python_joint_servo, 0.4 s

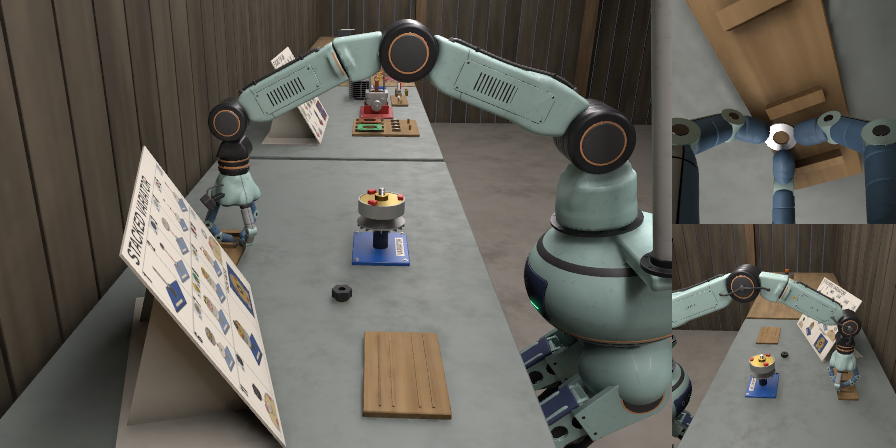R joints 0 50 57 0 62 52, 631 2 10, 0 0 -100, 61 -79 0, 21, tips 0 -21 133, 15 9 133, -15 8 133. Torso joints 192. Base. Camera 372 1157 512, 5 -93 -37, -100 -5 0
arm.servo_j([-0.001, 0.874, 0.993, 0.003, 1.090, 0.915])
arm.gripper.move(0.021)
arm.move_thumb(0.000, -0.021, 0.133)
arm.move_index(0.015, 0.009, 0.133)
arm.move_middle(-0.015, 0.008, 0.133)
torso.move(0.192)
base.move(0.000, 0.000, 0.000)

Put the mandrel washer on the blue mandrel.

arm.servo_j([-0.001, 0.805, 1.030, 0.003, 1.121, 0.906])
arm.gripper.move(0.006)
arm.move_thumb(0.000, -0.018, 0.131)
arm.move_index(0.011, 0.006, 0.130)
arm.move_middle(-0.011, 0.006, 0.130)
